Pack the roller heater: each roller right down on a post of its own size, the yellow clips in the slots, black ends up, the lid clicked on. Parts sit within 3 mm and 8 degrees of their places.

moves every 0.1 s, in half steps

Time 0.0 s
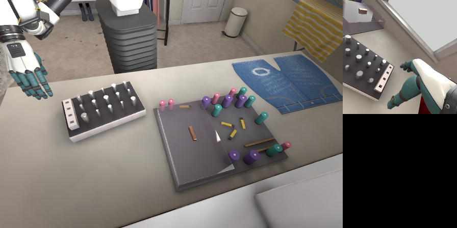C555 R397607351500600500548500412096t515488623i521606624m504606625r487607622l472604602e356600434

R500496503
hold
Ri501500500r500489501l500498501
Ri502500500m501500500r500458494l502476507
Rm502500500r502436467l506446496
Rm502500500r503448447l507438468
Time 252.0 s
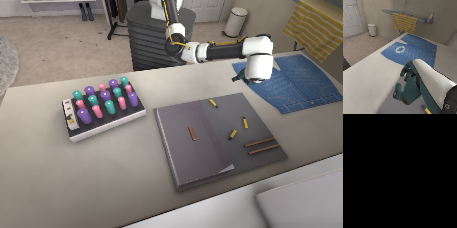C555 R583619385478588541588500548012t518528606i517566608m507544574r490540566l478539560e514595400

hold
R497498503
hold
hold
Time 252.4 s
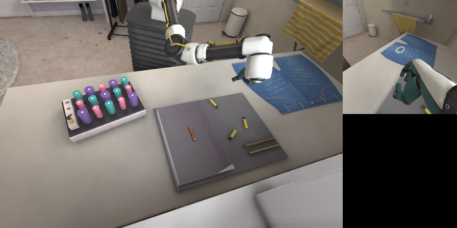C555 R583618385478588541588500548012t518528606i517566608m507544574r490540566l478539560e513596399

hold
hold
hold
R487508494
R473522482
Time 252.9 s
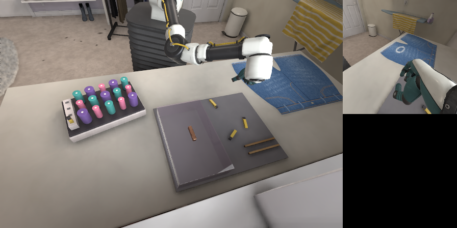C555 R583619384478588541588500548012t518528606i517566608m507544574r490540566l478539560e513596399

R458546469
R452566461
R447582460
R449586461
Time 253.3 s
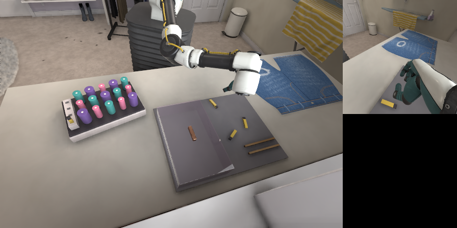C555 R575631377478588541588499548012t518528606i517566608m507544574r490540566l478539560e508596399

R453584465
R459578471499498502500
R470562480
R481542489
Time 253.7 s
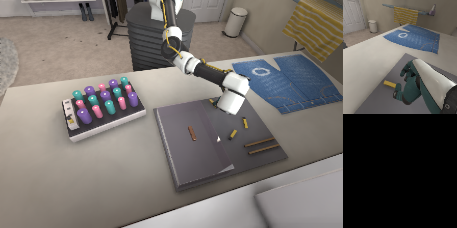C555 R567647371477588541587500549012t518528606i517566608m507544574r490540566l478539560e511599400

R491520498
hold
hold
hold
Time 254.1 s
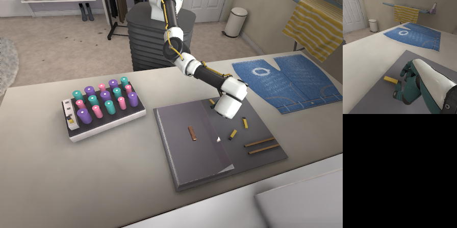C555 R566650370477588541587500549012t518528606i517566608m507544574r490540566l478539560e512600401

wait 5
R496494505
hold
hold
hold
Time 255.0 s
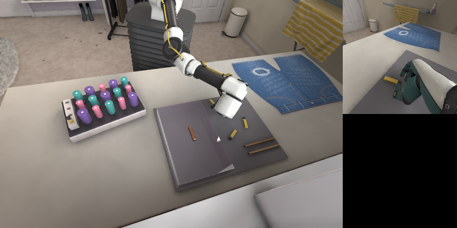C555 R566649370477588541587500549012t518528606i517566608m507544574r490540566l478539560e511600401

R499506504500498500500
R499516504500496500500
R500526506e533510507
R499530504500498500500t500505500i501495500e530510508
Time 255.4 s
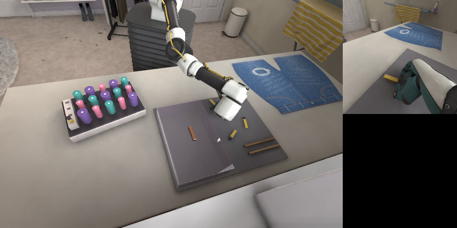C555 R566653370476588541586500551011t518528606i517566608m507544574r490540566l478539560e515601402

R499522504
R497508503i501495500
Ri500495500
Ri500495500
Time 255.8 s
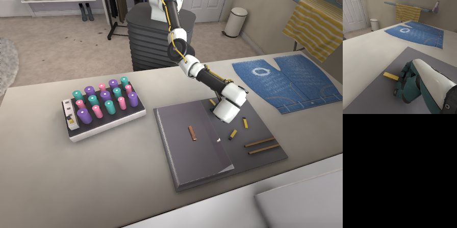C555 R566656370476588541586500551004t518533606i518560608m507544574r490540566l478539560e517602402

Rt499502500i500495500
Rt499503500i500495500
Rt499500499i500499499
R496492505t500503498i501497498m500500499r500500499l501500499
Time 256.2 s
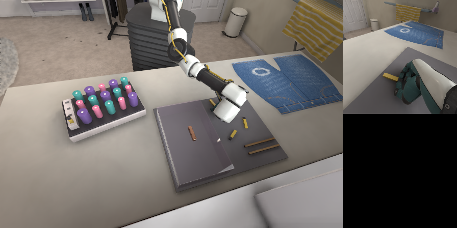C555 R566656370476588541586500551002t518533606i518557608m507544574r490540566l478539560e517602402

R496478505t500507496i501494496m500500497r500500497l501500497
R499456502497498495500t501508496i502492496
R504440498492492488500t501504498i501495497m500500497r500500497
R510436495486486480500t501503499i501496498m500500497r500500497l501500497
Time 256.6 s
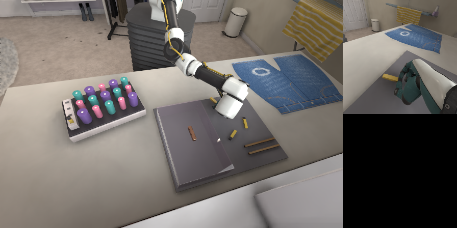C555 R567648369479590537584498553001t518534606i519557608m507544570r490540563l479539557e513600401

R513442490481480473500m500500497r500500497
R516450487478480471500m500500497r500500497
R519454484478478468500m500500497r500500497l500500498
R517454486478478468500
